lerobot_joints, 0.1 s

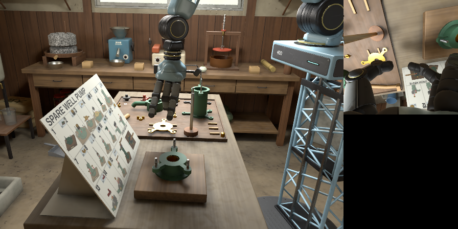R joints 3 40 8 116 -7 24 -53, 648 43 1029, 2 4 -100, 47 88 4, 34, tips 0 -30 158, 30 122 159, 0 28 160, -30 125 157. Torso joints 707. Base. Camera 859 985 1392, -21 -90 -37, -98 21 2
{"j1.pos": 3.2, "j2.pos": 39.7, "j3.pos": 7.9, "j4.pos": 115.8, "j5.pos": -7.2, "j6.pos": 23.8, "j7.pos": -52.6, "grip.pos": 22, "thumb_x.pos": 0.0, "thumb_y.pos": -29.9, "thumb_z.pos": 157.6, "index_x.pos": 30.3, "index_y.pos": 122.0, "index_z.pos": 159.4, "middle_x.pos": 0.0, "middle_y.pos": 27.5, "middle_z.pos": 160.2, "ring_x.pos": -30.3, "ring_y.pos": 124.7, "ring_z.pos": 156.8, "t1.pos": 707.3, "forward.pos": 0.0, "left.pos": 0.0, "turn_left.pos": 0.0}

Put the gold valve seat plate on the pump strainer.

{"j1.pos": 3.0, "j2.pos": 38.2, "j3.pos": 2.7, "j4.pos": 117.5, "j5.pos": 0.1, "j6.pos": 22.6, "j7.pos": -42.9, "grip.pos": 23, "thumb_x.pos": 0.0, "thumb_y.pos": -30.0, "thumb_z.pos": 157.6, "index_x.pos": 30.3, "index_y.pos": 126.2, "index_z.pos": 155.2, "middle_x.pos": 0.0, "middle_y.pos": 28.0, "middle_z.pos": 159.8, "ring_x.pos": -30.3, "ring_y.pos": 125.3, "ring_z.pos": 156.6, "t1.pos": 706.5, "forward.pos": 0.0, "left.pos": 0.0, "turn_left.pos": 0.0}
